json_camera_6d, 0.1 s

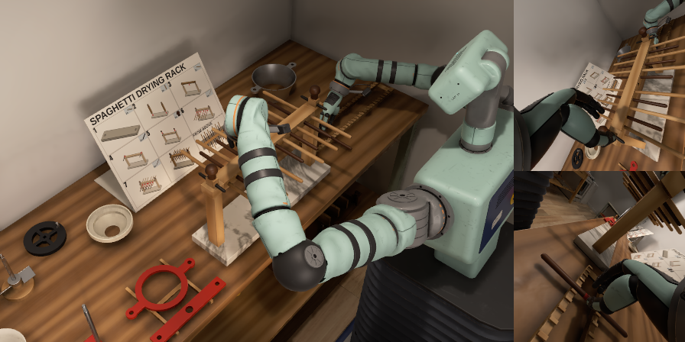R 221 -140 1815, -8 75 66, -67 45 -59, 17, tips 12 25 105, 18 54 106, 3 54 105. L -39 -46 1247, 0 70 72, 33 68 -65, 35, tips 12 -16 105, 18 -63 105, 4 -63 105. Base. Camera 1250, 1 -70 -72
{"right": {"position": [0.221, -0.140, 1.815], "rotation": [0.735, 0.491, -0.468, -0.674, 0.446, -0.589], "gripper": 0.017, "thumb": [0.012, 0.025, 0.105], "index": [0.018, 0.054, 0.106], "middle": [0.003, 0.054, 0.105]}, "left": {"position": [-0.039, -0.046, 1.247], "rotation": [0.943, -0.239, 0.233, 0.334, 0.678, -0.655], "gripper": 0.035, "thumb": [0.012, -0.016, 0.105], "index": [0.018, -0.063, 0.105], "middle": [0.004, -0.063, 0.105]}, "base": [0.000, 0.000, 0.000]}

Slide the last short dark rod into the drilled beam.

{"right": {"position": [0.221, -0.130, 1.826], "rotation": [0.735, 0.486, -0.473, -0.675, 0.450, -0.584], "gripper": 0.017, "thumb": [0.013, 0.026, 0.105], "index": [0.018, 0.054, 0.106], "middle": [0.003, 0.054, 0.105]}, "left": {"position": [-0.039, -0.046, 1.248], "rotation": [0.943, -0.239, 0.233, 0.334, 0.677, -0.656], "gripper": 0.034, "thumb": [0.012, -0.015, 0.104], "index": [0.018, -0.063, 0.106], "middle": [0.003, -0.063, 0.106]}, "base": [0.000, 0.000, 0.000]}
